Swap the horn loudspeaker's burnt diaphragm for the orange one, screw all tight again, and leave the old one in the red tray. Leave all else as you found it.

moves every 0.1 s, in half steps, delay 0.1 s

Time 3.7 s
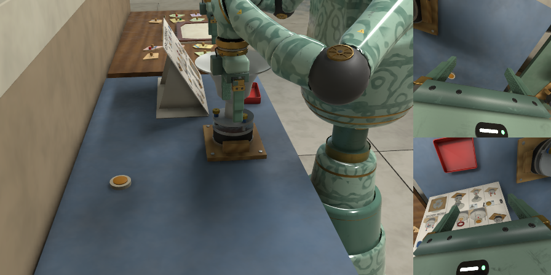C529 R502609630500600499508499400110e565583648 L510604471500600500515500401110e548562410

hold
L502500499
L501500497 B499500498
L500500494500498500500 B498500496
R502498499 L501498491500496500500 B497500494
L502498488500496500500 B497500492
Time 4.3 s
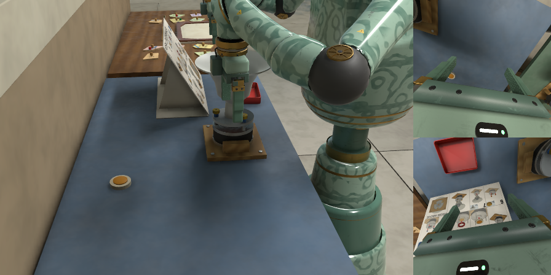C529 R503609631501600499507499400110e567583648 L510604471500600500515500401110e548561410

L501498487500496500500 B496500490
L500500485500496500500 B495500488
L500500483500496500500 B494500487
L501498480500494500500 B494500485
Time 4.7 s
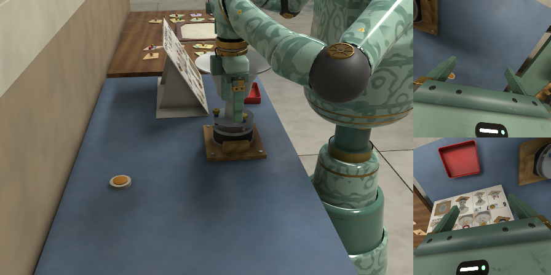C529 R509609634501600499504499400110e573583649 L510604471500600500515500401110e548561410

L500498478500492500500 B493500483
L499500477500492500500 B492501482
L500500474500492500500 B491501481
L502498471500492500500 B491500479
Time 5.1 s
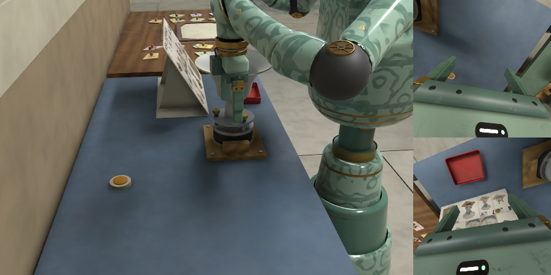C529 R517609639500600499499499400110e582583650 L510604471501600500515500401110e549560410

L502498471500492500500 B491500478
R501500502 L500500472498492501500 B490500477
L499500470498490501500 B490500477
L502500467500490500500 B490500476
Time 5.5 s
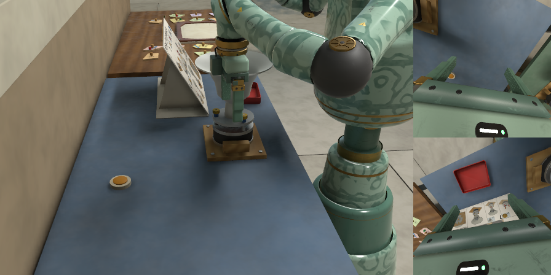C529 R529609644500600499492499400110e595583652 L510604471500600500515500401110e548558410

L502498467500490500500 B489501475
L500500468500490500500 B489501475
L500498468500490500500 B489500475
L499498466500490500500 B489500475
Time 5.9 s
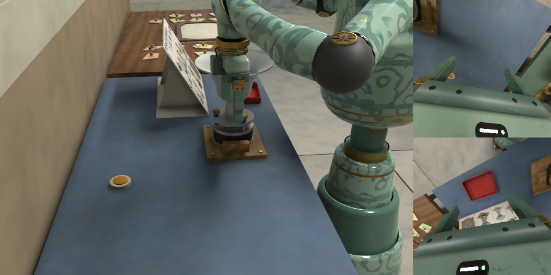C529 R542609649500600499485499401110e608583652 L510604471500600500515500401110e549556410

L500500468500490500500e523498482 B489500475
L503500469500490500500 B490501475
L500500468500490500500 B490501476
L498498468500492500500 B490500477
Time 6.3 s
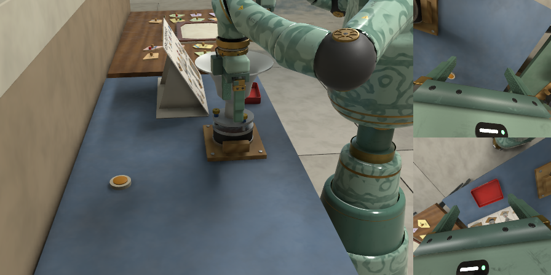C529 R555609653500600499478499403110e621583651 L510604471500600500515500401110e549555410

L499498470500492500500 B490500477
L502498473500492500500 B490500478
L500500474500492500500 B491500479
L500500474501492502500 B492500481
